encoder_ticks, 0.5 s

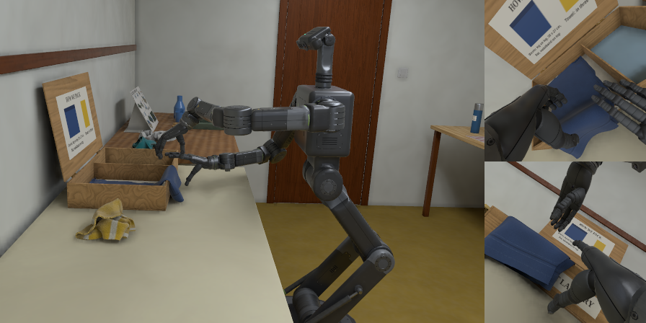R joints 19 33 -43 100 -45 -24 81, 554 -117 882, 73 23 -64, 61 19 76, 96, tips 17 -6 124, 26 140 100, 4 150 106, -17 142 101, -37 122 87. L joints 88 11 -89 77 52 -76 71, 584 -22 986, 0 0 -100, -100 0 0, 66, tips 15 -6 125, 21 -87 125, 4 -87 126, -13 -88 122, -27 -90 109. Torso joints 324. Base. Camera 448 1896 1447, -8 -97 -24, -100 7 5
2265,2420,1556,3188,1539,1773,2970,96,17,-6,124,26,140,100,4,150,106,-17,142,101,-37,122,87,3046,2168,1036,2927,2641,1184,2856,66,15,-6,125,21,-87,125,4,-87,126,-13,-88,122,-27,-90,109,324,0,0,2048

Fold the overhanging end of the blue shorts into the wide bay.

2265,2420,1556,3187,1538,1774,2971,96,17,-6,124,26,140,100,4,150,106,-17,141,101,-37,121,87,3014,2161,1004,2909,2612,1227,2875,58,15,-14,125,21,-82,125,4,-85,125,-13,-85,122,-28,-87,109,325,0,0,2048
